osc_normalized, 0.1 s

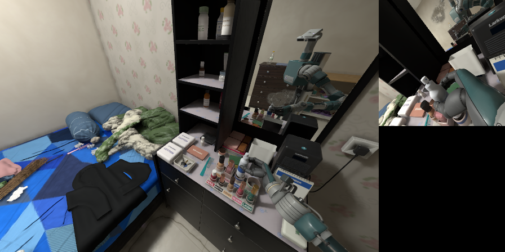R 452 -383 398, 81 53 -25, 55 -83 3, 31, tips 16 25 124, 23 72 124, 6 70 126, -10 43 56, -22 42 51. Base. Head -15 34. Camera 136 -28 887, 80 -21 -56, -26 -97 0

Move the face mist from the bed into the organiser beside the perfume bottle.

[-0.002, -0.001, -0.015, 0.000, 0.000, 0.000, 0.65, 0.000, 0.000, 0.000, 0.000, 0.000, 0.000, 0.000, 0.000, 0.000, 0.000, 0.000, 0.000, 0.000, 0.000, 0.000, 0.000, 0.000, 0.000, 0.000, 0.000]
